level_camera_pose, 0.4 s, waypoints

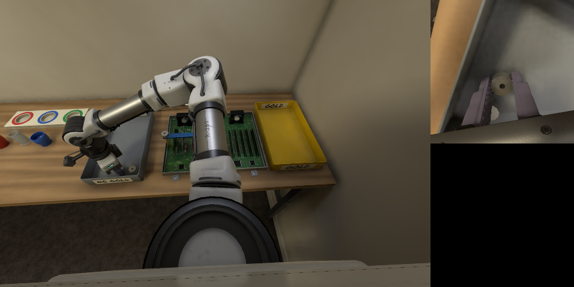R -363 568 284, -1 100 -1, -67 0 74, 25. Base. Head -2 54. Camera 1410, 0 81 58, 100 0 0
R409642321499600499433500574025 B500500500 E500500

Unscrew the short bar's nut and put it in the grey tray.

R409642321499600499432500573040
